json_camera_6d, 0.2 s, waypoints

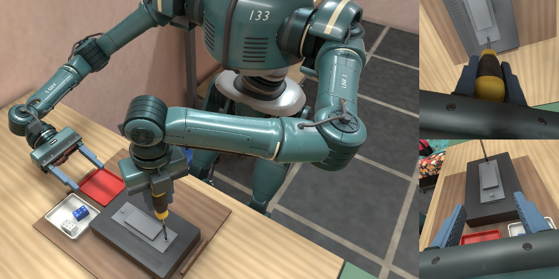R -289 85 806, 77 63 -9, -56 61 -57, 66. L -98 118 666, -1 70 71, 90 -30 30, 29. Base. Camera 773, 0 -69 -72
{"right": {"position": [-0.289, 0.085, 0.806], "rotation": [0.304, -0.485, -0.820, -0.560, 0.605, -0.566], "gripper": 0.066}, "left": {"position": [-0.098, 0.118, 0.666], "rotation": [-0.425, -0.649, 0.631, 0.905, -0.297, 0.305], "gripper": 0.029}, "base": [0.000, 0.000, 0.000]}

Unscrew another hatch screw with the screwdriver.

{"right": {"position": [-0.289, 0.085, 0.806], "rotation": [0.309, -0.482, -0.820, -0.562, 0.603, -0.566], "gripper": 0.066}, "left": {"position": [-0.100, 0.120, 0.665], "rotation": [-0.963, -0.199, 0.181, 0.269, -0.690, 0.672], "gripper": 0.000}, "base": [-0.001, 0.001, 0.000]}
